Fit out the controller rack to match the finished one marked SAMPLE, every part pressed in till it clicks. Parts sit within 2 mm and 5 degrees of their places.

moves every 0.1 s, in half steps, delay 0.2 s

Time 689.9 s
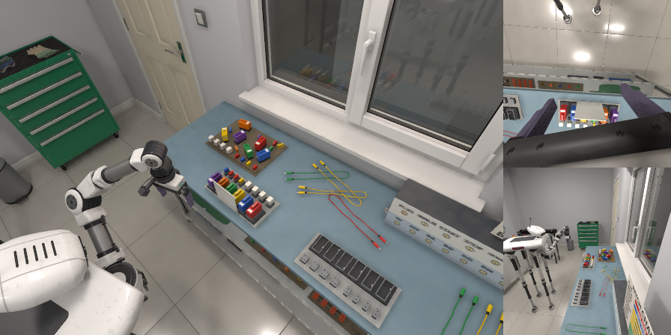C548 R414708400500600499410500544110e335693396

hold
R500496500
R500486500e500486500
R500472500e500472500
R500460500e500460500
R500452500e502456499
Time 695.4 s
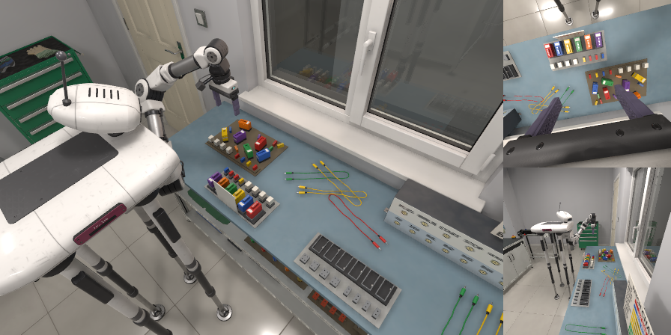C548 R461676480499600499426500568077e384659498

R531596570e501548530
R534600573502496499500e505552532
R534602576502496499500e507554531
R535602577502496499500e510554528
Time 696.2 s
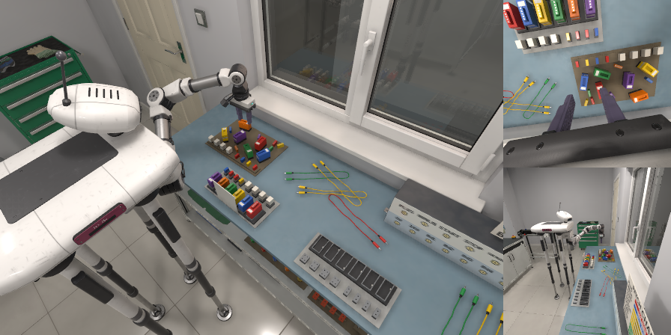C548 R474717509499600499423500564044e387680509

R535602577502496499500
R534600576502496499500
R530594568502496499500
R527586558502496499500
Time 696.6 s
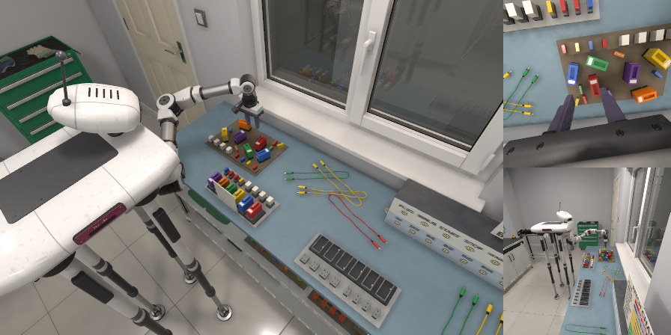C548 R481738525499600500421500561044e392691513

R519564542
R513542528502498499500
R507520515
R504508507
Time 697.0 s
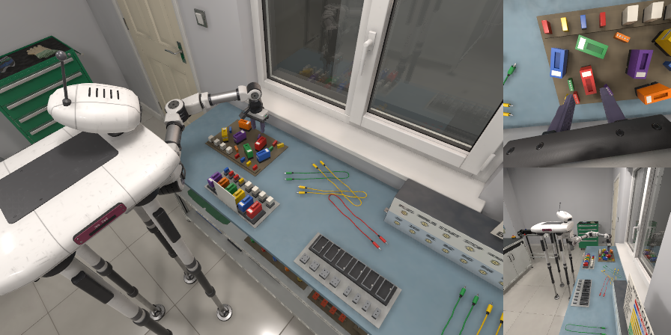C548 R485753534499600500420500560044e397698515

R501502502
hold
hold
hold
R500506500
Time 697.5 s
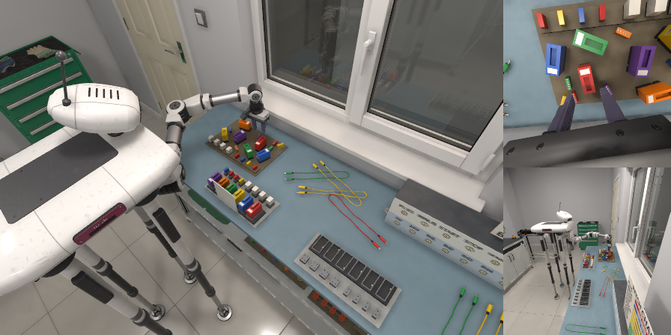C548 R485754535500600500420500559044e397699515

R500518500
R499538498
R499554498
R499556498
R497546500
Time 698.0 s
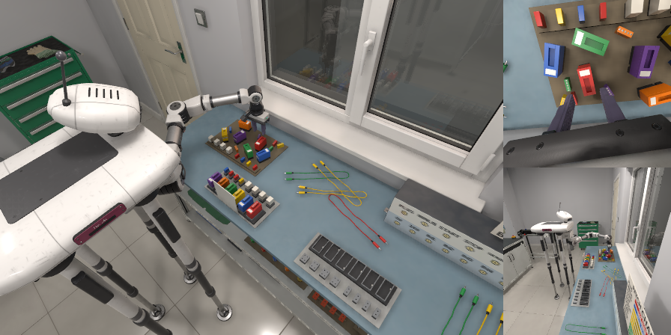C548 R485759535500600500420500559044e397702516

R497528500
R500514500
hold
R500502500
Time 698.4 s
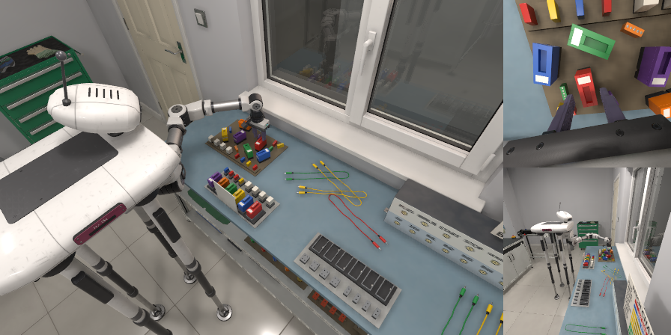C548 R485767535500600500420500559044e396706516

hold
hold
R500502500498502501500
R500506500
R500512500
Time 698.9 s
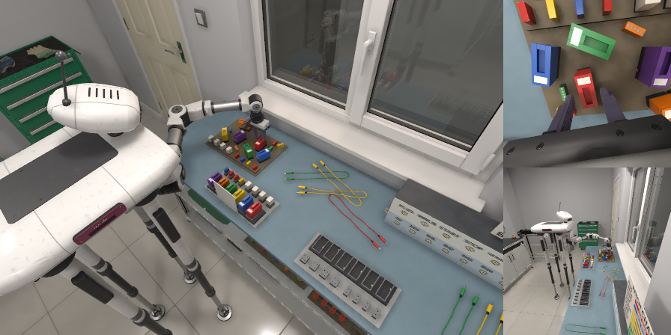C548 R485768535500600500420500560044e397706516

R500518500
R500528500
R500534500
R501532502
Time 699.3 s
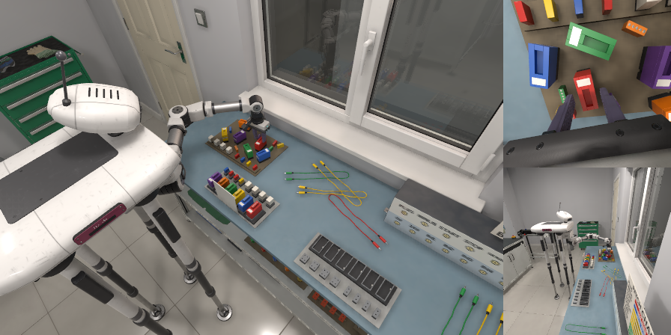C548 R485771535499600500420499560044e397708516

R500524500
R500514500
R500506500
R500502500
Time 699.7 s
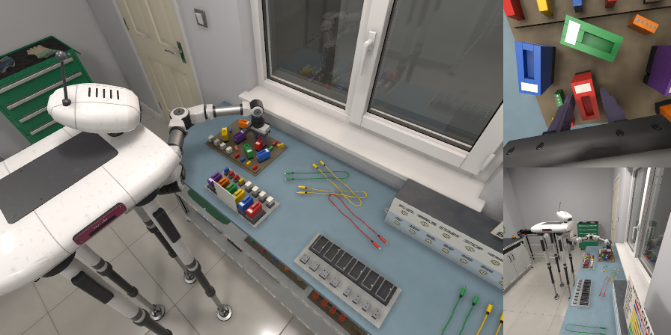C548 R485777535499600500420499560044e397710516

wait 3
R500500500500500500460
R500500500500500500460
R500500500500500500460
hold
R500500500500500500460
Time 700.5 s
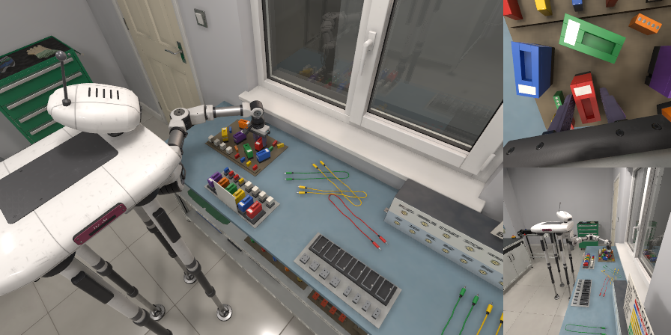C548 R485777535499600500420499560044e397710516

R500500500500500500470
hold
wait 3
R500494500
R500486500
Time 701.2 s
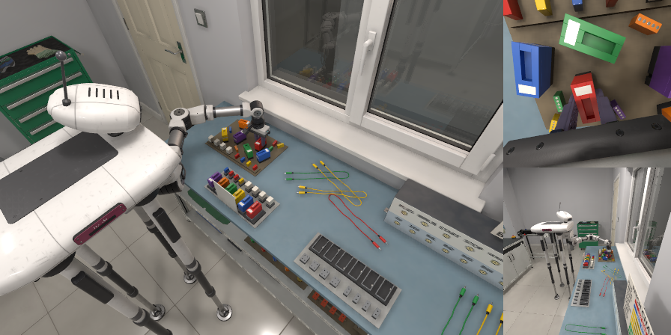C548 R485777535499600500420499560030e397710516

R500466500
R502446499
R502430490500496500500
R508424478500488500500
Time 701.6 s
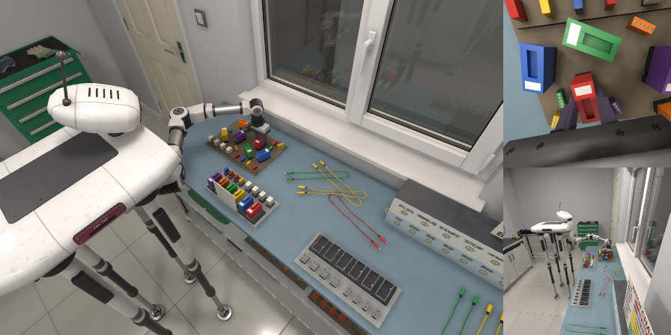C548 R485771535499600500420500560030e397707516

R516434456500474500500
R526450434500462500500
R533470411500448500500
R539484393497438500500
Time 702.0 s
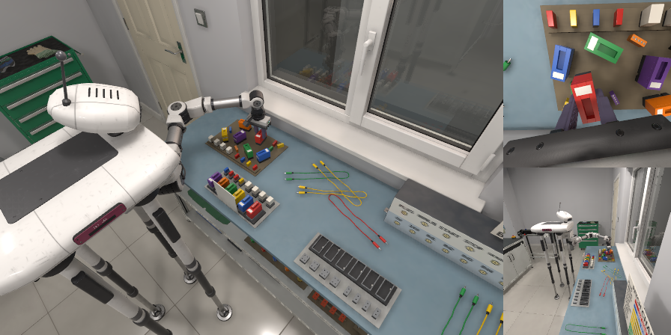C548 R488757526500600500411499546030e399700515

R545496381497432500500
R548500375497430500500
R547502374499428498500
R547500374499426498500
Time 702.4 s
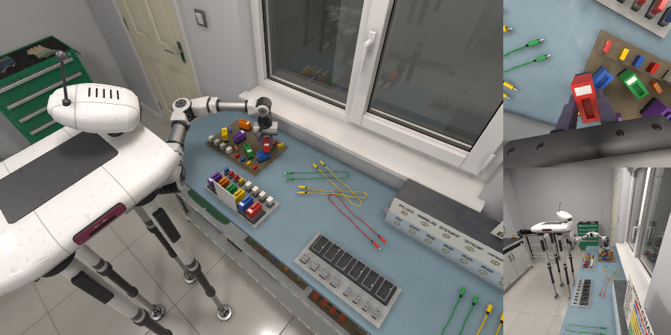C548 R497756503499600500400499501030e408696514

R547498374497426500500
R548500375497426500500
R546500377499426498500
R548500375499426498500
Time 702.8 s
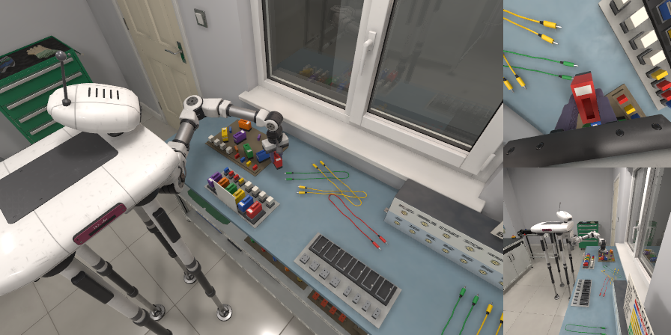C548 R507756477500600500413500451030e423692511

R547498374497426500500
R548498375497426500500e595490448
R548500375500426500500
R548500375500426500500
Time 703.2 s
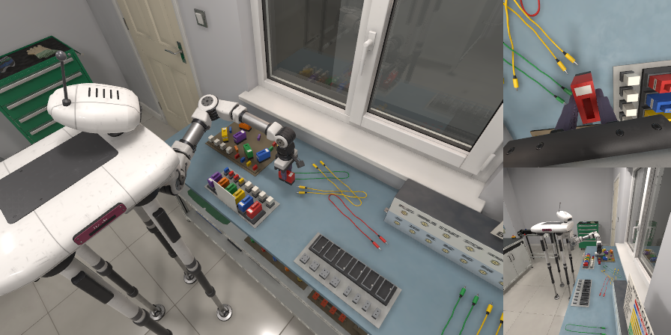C548 R518755451500600500449500414030e442688502

R547500374499426498500
R545500375499426498500
R546502377499426498500
R548504375500426500500
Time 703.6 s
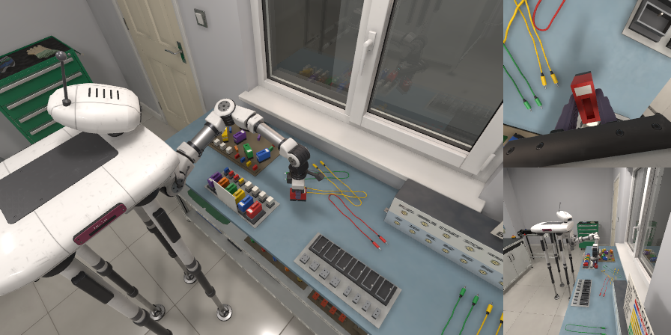C548 R528756426500600500500500400030e461686486

R546514377498428501500
R546522382499430498500
R540528397499438498500
R533528414499450498500
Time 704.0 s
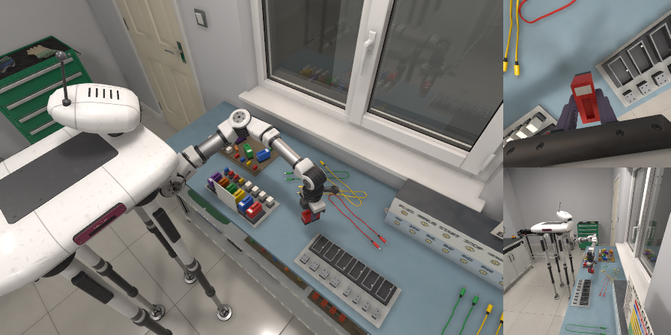C548 R537759401500600501549501413030e477686466

R523524440499464498500
R515518462500476500500
R509510482500488500500
R504504492
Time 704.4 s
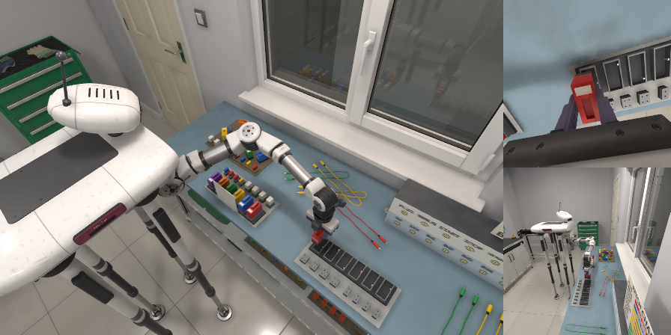C548 R543764387500600501572500430030e483690453

R502500499499498498500
hold
R498500501500500500500
hold
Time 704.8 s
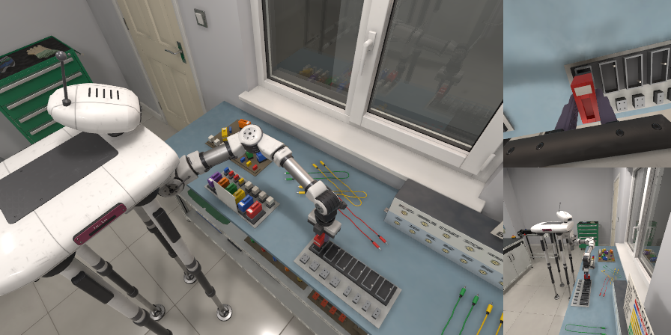C548 R543764386501600500573500432030e483690452

R500500500
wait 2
R500504500
R500510500
R500516500501502502500
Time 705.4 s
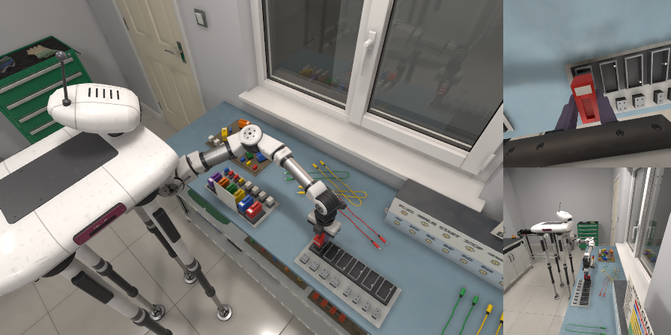C548 R543764386500600501573500432030e483690452

R501520502
R501522502
R501518502
R500512500
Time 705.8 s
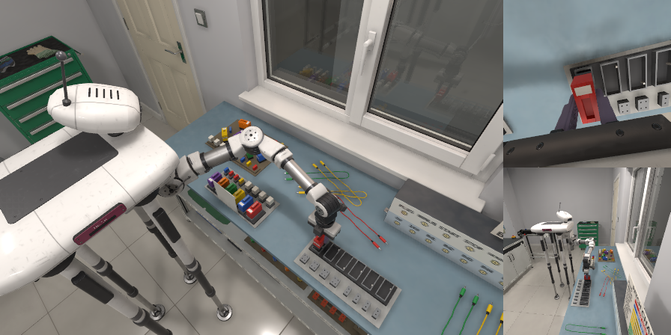C548 R543768386500600501572501431030e484692451

R500510500
R497510500
R498514501
R500518500
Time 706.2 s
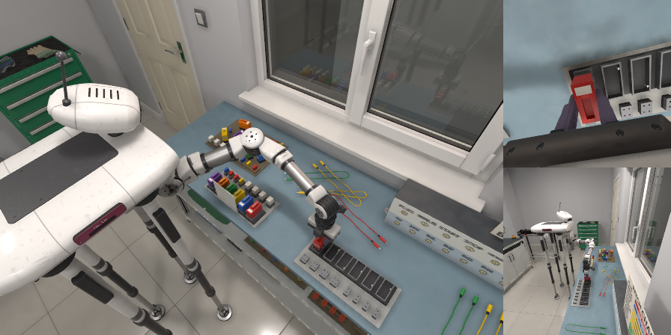C548 R543771386500600501572501431030e484694451

R500522500
R500526500
R498526501
R500526503
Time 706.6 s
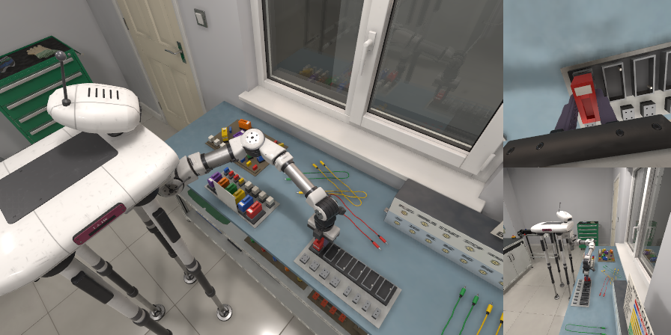C548 R543774386500600501572501431030e485695451

R500522503
hold
R500516500
R500504500
